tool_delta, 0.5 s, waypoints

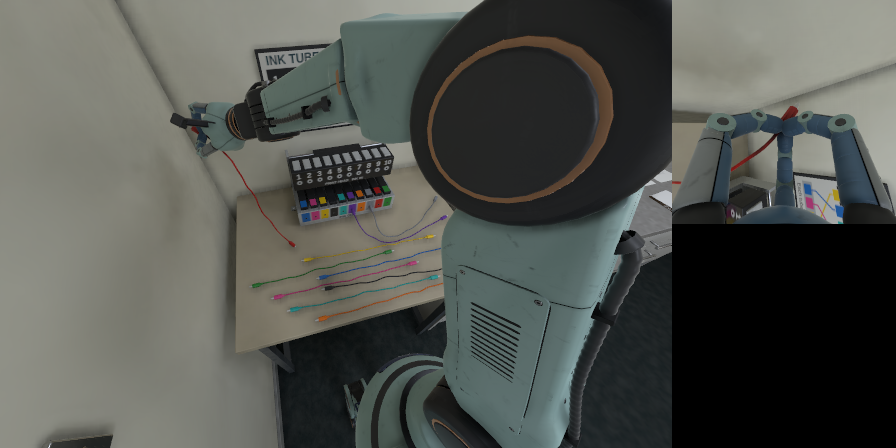R -302 282 486, -81 39 45, 26 -45 85, 1, tips 0 -10 132, 5 3 130, -8 6 132. Base. Head -14 52. Camera 1556, 0 78 62, 100 0 0

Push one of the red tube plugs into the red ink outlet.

R506505498498500500499t500507495i493496495m510493492
